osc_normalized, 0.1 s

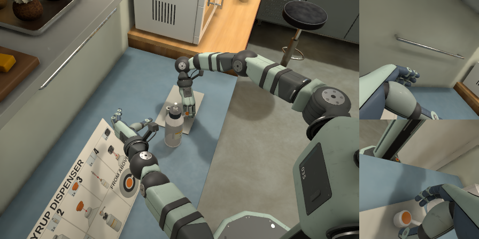R 458 -438 57, -1 1 -100, -36 93 1, 55, tips 12 5 104, 20 73 105, 5 73 105, -8 34 55. L 617 -156 329, -15 -93 -34, -99 16 0, 81, tips 13 9 104, 18 -88 104, 3 -88 106, -11 -88 102. Base. Camera 462 347 989, 2 -62 -79, -99 -12 7

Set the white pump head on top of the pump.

[0.002, 0.001, -0.014, 0.000, 0.000, 0.000, -0.30, 0.004, 0.016, 0.000, 0.000, -0.013, 0.000, 0.000, -0.009, 0.000, 0.000, 0.000, 0.000, 0.000, 0.000, 0.000, 0.000, 0.000, 0.000, -1.00, 0.000, 0.000, 0.000, 0.000, 0.000, 0.000, 0.000, 0.000, 0.000, 0.000, 0.000, 0.000, 0.000, 0.000, 0.000]
